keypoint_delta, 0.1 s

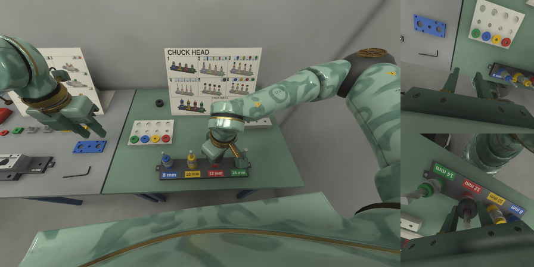R 59 438 190, 0 100 0, -74 0 -67, 40. L -312 327 214, 0 100 0, 100 0 6, 37. Base. Camera 543, 0 84 55, 100 0 0

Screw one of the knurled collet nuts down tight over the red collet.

R500499500504500474496501528 L500500500 B500500500
